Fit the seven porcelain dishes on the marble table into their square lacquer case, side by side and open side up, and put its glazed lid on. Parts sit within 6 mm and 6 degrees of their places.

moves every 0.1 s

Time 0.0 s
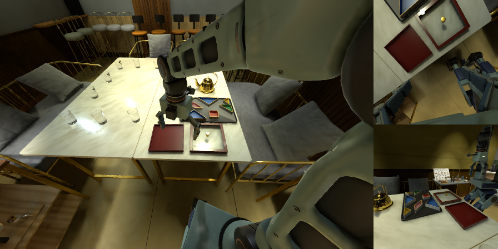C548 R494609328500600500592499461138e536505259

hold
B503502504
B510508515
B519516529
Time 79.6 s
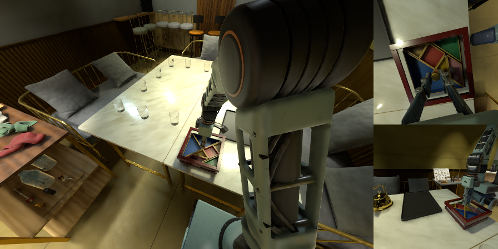C548 R526648340500600499471500404024e523514279

R502501499
R504504499501500501500
R503508500
R501511500
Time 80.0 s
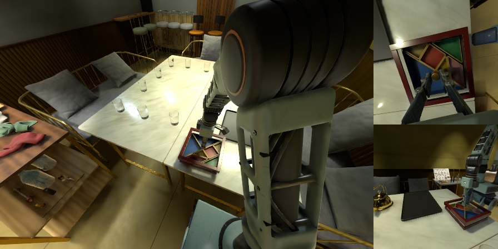C548 R527649340500600500471500404024e524515280

R500512500
R500509500
R500506500
R500505500
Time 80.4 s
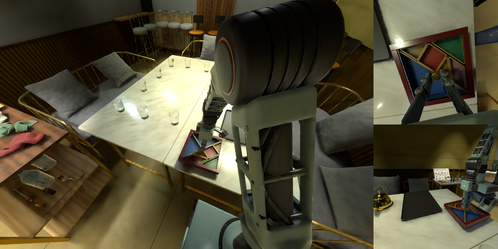C548 R527654340500600500471500404024e523517283

R500504500
R500502500
hold
hold
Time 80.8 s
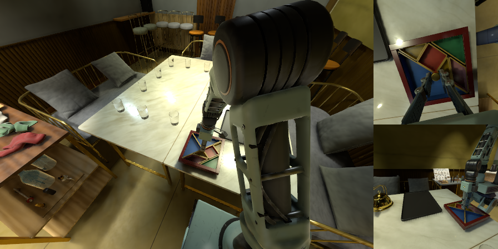C548 R527656340500600500471500404024e522517284

hold
hold
hold
R500500500500500500537
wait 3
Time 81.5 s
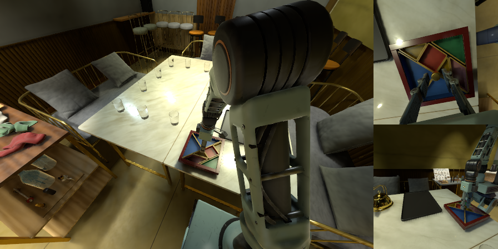C548 R527656340500600500471500404041e522517284

hold
hold
R500497500
R501490499
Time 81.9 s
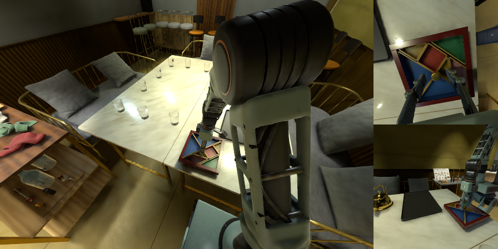C548 R527655340500600500471500404062e523517283

R504481498
R509474497
R514470494
R520467491
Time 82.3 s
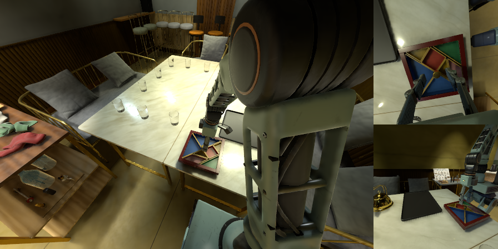C548 R529646339500600501471500404062e526512276

R524468490
R525474490
R522480491
R516487493
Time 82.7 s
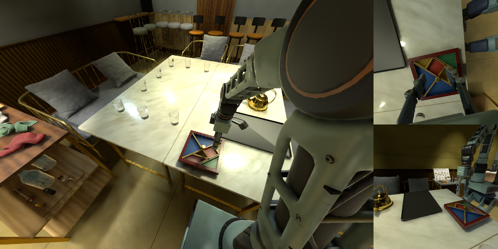C548 R541633334499600501471501404062e533507265

R509492496
hold
R501500500
hold
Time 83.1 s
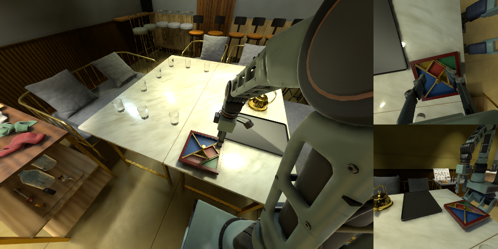C548 R543631333500600500471500404062e535506264

hold
hold
hold
hold
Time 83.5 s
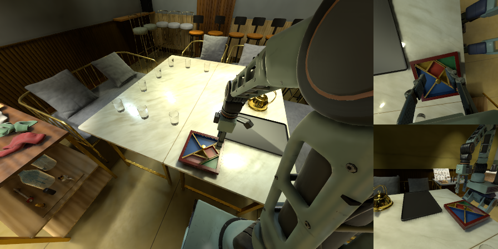C548 R543631333500600500471500404062e534506264

hold
hold
hold
hold
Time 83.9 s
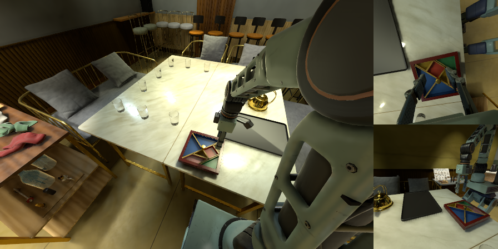C548 R543631333500600500471500404062e534506264

done
